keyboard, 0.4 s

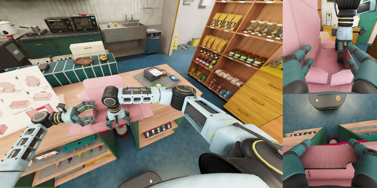R -128 510 271, 1 100 -3, -96 0 -26, 84, tips 19 -50 131, 19 50 131, -19 53 131, -19 -52 130. L -269 434 297, 96 5 26, 26 -4 -96, 86, tips 19 51 132, 19 -51 131, -19 -50 131, -19 51 131. Base. Head -20 45. Camera 1386, 0 71 71, 100 0 0

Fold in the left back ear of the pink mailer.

L> f2 i1
